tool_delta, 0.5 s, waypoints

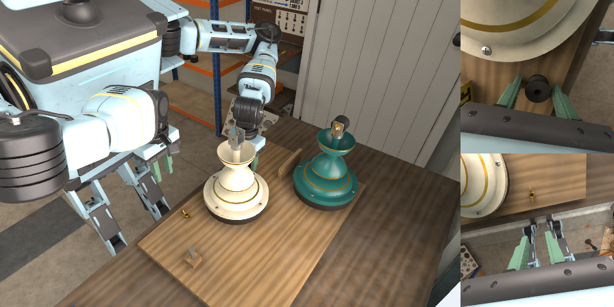R -182 561 587, 0 100 0, -61 0 -79, 29. L 46 677 748, 0 100 0, -78 0 63, 54. Base. Camera 1529, 0 65 76, 100 1 0

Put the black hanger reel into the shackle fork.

L500500500500500500474
